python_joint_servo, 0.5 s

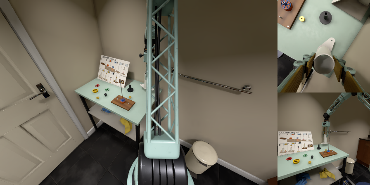R joints 60 37 95 0 48 -83, 438 -698 197, 0 0 -100, 39 -92 0, 57. Torso joints 160. Camera 25 137 740, 41 -66 -63, -85 -53 0
arm.servo_j([1.042, 0.650, 1.658, 0.002, 0.830, -1.447])
arm.gripper.move(0.057)
torso.move(0.160)

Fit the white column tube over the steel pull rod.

arm.servo_j([0.970, 0.507, 1.679, 0.006, 0.955, -1.402])
arm.gripper.move(0.047)
